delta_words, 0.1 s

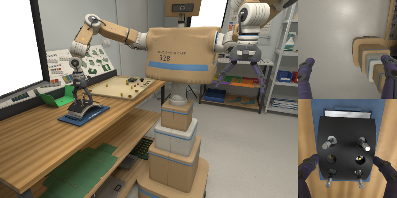R -401 395 946, 1 100 1, 90 0 -44, 102, tips 0 -62 146, 0 56 146. L 321 200 587, 0 100 0, -90 0 44, 126, tips 0 75 146, 0 -74 147. Base. Camera 485, -1 38 93, 100 2 0

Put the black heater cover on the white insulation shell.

R near 1 close 15t500513502i500484501 L right 0 B500500500
